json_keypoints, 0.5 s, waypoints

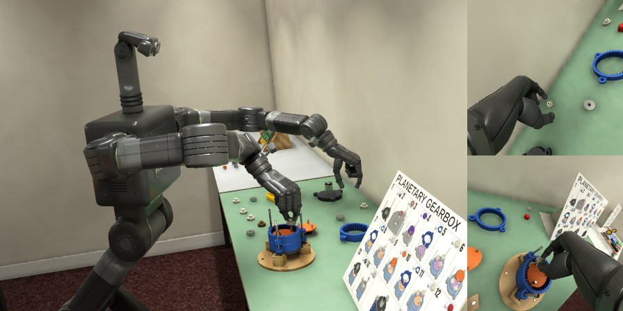R 453 -72 121, 6 0 -100, 90 -42 5, 1, tips 15 36 124, 16 59 125, 7 45 64, -10 41 58, -21 41 52. L 603 256 95, 1 -1 -100, -99 13 -1, 20, tips 15 -22 125, 16 -71 125, 6 -43 75, -10 -40 66, -22 -39 60. Base. Camera 669 -1317 628, -26 93 -24, 96 24 -12
{"right": {"points": [446.4, -71.5, 241.3, 443.7, -67.0, 120.9, 462.9, -76.1, 122.1], "thumb": [15.2, 35.8, 124.1], "index": [15.8, 59.4, 125.5], "middle": [6.5, 44.8, 64.4], "ring": [-9.7, 41.4, 57.9], "little": [-21.4, 41.3, 52.1]}, "left": {"points": [601.4, 256.3, 214.7, 582.9, 258.1, 94.5, 622.3, 253.1, 94.9], "thumb": [15.1, -22.5, 124.6], "index": [15.5, -71.0, 125.3], "middle": [6.1, -43.3, 74.5], "ring": [-9.6, -40.5, 66.3], "little": [-21.5, -38.8, 59.9]}, "base": [0.0, 0.0, 0.000]}

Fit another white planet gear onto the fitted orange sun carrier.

{"right": {"points": [446.7, -71.8, 241.2, 444.5, -67.5, 120.8, 462.6, -76.0, 121.9], "thumb": [15.9, 42.6, 121.9], "index": [16.8, 52.4, 123.5], "middle": [6.5, 44.8, 64.3], "ring": [-9.9, 40.7, 58.4], "little": [-21.3, 40.5, 52.2]}, "left": {"points": [639.9, 280.0, 169.3, 626.1, 280.3, 48.4, 665.6, 277.2, 50.4], "thumb": [15.3, -22.5, 124.7], "index": [15.6, -71.0, 125.8], "middle": [6.1, -43.3, 74.6], "ring": [-9.7, -40.5, 66.4], "little": [-21.4, -38.8, 60.0]}, "base": [-0.1, -0.1, 0.000]}
